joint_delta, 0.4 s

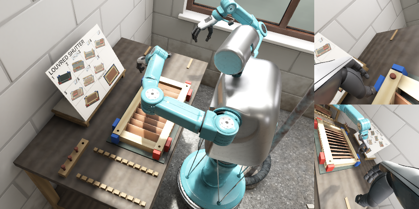R joints 134 103 -77 133 112 -87 6, 342 -360 234, 1 0 -100, 87 50 1, 48, tips 15 15 124, 21 78 125, 4 78 125. L joints 104 1 -87 81 57 -75 63, 578 -102 100, 0 -1 -100, -94 34 -1, 14, tips 15 -26 125, 15 -68 125, 6 -44 74. Torso joints 189. Base. Camera 189 851 1040, 19 -62 -76, -93 -37 7

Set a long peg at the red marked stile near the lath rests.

R499499499500499500500500t500499500i500500500m500500500 L491681500626491472538499t500500500i500500500m500500500 B500500500
